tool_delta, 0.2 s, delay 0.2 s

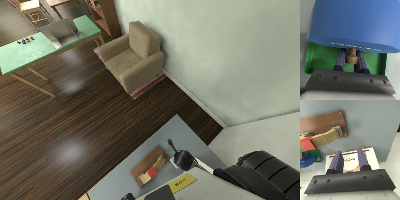R 166 742 -70, 0 100 0, 77 0 63, 38. L -79 974 -431, 29 78 -55, -88 -1 -47, 25. Base. Camera 1009, 0 91 41, 100 0 0

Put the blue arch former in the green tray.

R500500500 L498500502499500501523 B500500500
